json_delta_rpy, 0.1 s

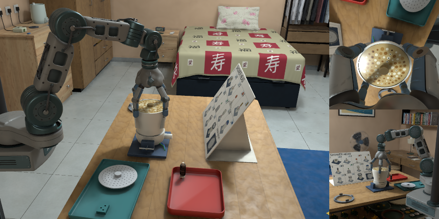R 546 97 172, 0 0 -100, -73 68 0, 133, tips 0 -76 158, 76 0 159, 0 76 159, -76 0 159. Base. Camera 554 -1037 675, 4 91 -41, 100 -4 1

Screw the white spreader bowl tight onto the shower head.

{"arm": {"position": {"x": 0.4, "y": -0.2, "z": 0.0}, "rotation": {"roll": 0.0, "pitch": 0.0, "yaw": -9.4}, "grip": 0.74}}
